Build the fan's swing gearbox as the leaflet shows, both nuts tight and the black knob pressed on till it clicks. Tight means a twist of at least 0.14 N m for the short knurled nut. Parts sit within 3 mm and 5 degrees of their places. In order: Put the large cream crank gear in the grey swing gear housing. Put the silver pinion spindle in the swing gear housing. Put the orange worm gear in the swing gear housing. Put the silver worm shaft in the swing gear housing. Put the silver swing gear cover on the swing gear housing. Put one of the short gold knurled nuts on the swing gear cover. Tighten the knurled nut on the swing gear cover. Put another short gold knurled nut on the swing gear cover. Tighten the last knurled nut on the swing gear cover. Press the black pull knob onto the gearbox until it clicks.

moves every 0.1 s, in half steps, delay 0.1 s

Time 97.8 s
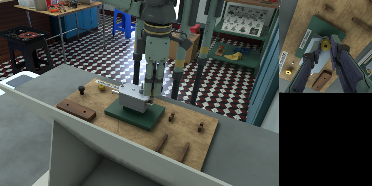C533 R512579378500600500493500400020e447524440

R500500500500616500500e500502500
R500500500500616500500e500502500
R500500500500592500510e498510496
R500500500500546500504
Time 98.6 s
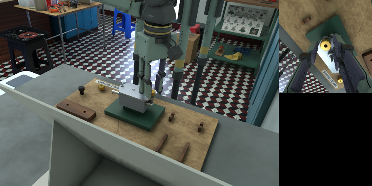C533 R512579378500600500415500447030e447525440

R500500500500394500500
R500500500500382500500
R499500502500382500500
R500500500500380500500
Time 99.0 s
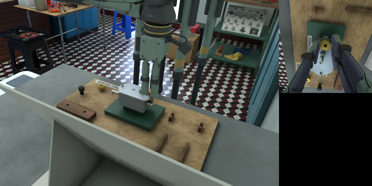C533 R512579378500600500464500407024e446530439

R500500500500384500500e498516496
R500500500500382500500e501500498
R500500500500380500500
R500500500500382500500e501504498
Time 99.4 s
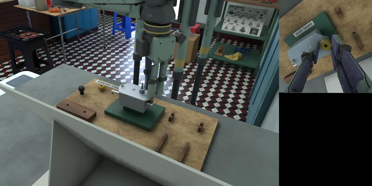C533 R512579378500600500558500419024e445534438

R500500500500382500500e502494501
R498500499500382500500
R498500499500382500500
R500502500500382500500
